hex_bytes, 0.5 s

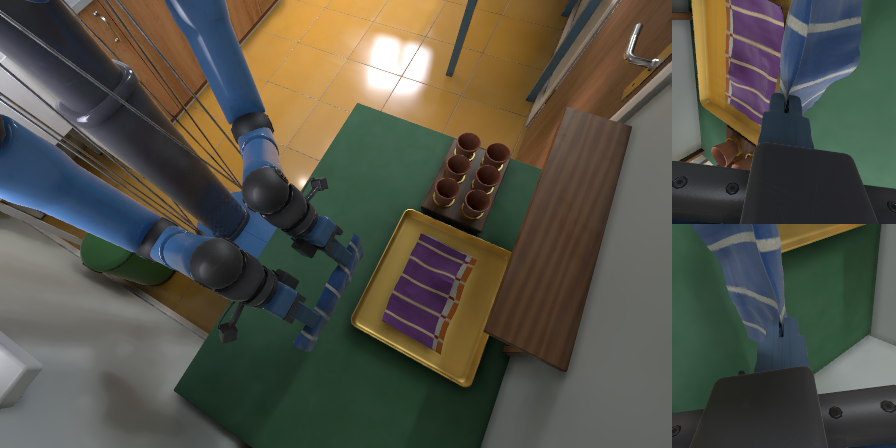R -100 624 61, 51 82 -27, 72 -58 -39, 2. L -35 624 181, 51 81 -28, -71 58 39, 2. Base. Camera 796, -7 92 38, 100 8 0

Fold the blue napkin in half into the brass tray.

B7397D8DB692805801F7B48D6858DD95A8067EBF7A800800800
